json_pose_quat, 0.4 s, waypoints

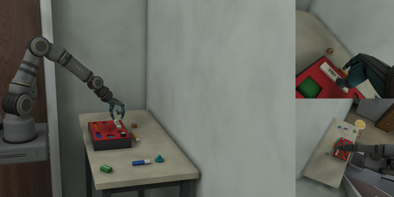R 518 134 90, 2 0 -100, 100 1 2, 17, tips 13 19 104, 13 60 105, 5 36 62. Base. Camera 222 -1632 703, 24 93 -28, 97 -24 1
{"arm": {"position": [0.518, 0.134, 0.090], "rotation": [0.007, 0.705, 0.709, 0.005], "gripper": 0.017, "thumb": [0.013, 0.019, 0.104], "index": [0.013, 0.060, 0.105], "middle": [0.005, 0.036, 0.062]}, "base": [0.000, 0.000, 0.000]}

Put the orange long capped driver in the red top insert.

{"arm": {"position": [0.518, 0.135, 0.090]}, "base": [0.002, -0.008, 0.000]}
